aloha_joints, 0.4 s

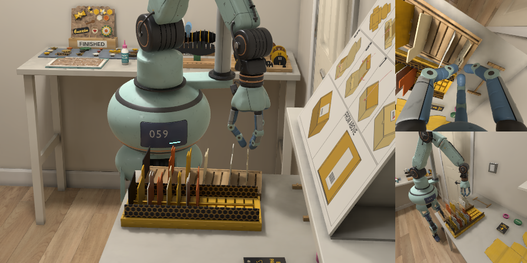R joints -21 28 104 -4 41 -51, 448 176 129, 1 1 -100, 26 97 1, 13, tips 0 -15 147, 13 8 146, -12 8 146. Torso joints 281. Base. Camera 1928 -191 689, -93 15 -33, 15 99 1
[-0.364, 0.483, 1.811, -0.066, 0.719, -0.896, 0.09, 0.000, -0.015, 0.147, 0.013, 0.008, 0.146, -0.012, 0.008, 0.146, 0.281, 0.000, 0.000, 0.000]

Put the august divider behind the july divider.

[-0.364, 0.501, 1.810, -0.070, 0.704, -0.899, 0.10, 0.000, -0.015, 0.147, 0.013, 0.008, 0.146, -0.012, 0.007, 0.146, 0.281, 0.000, 0.000, 0.000]
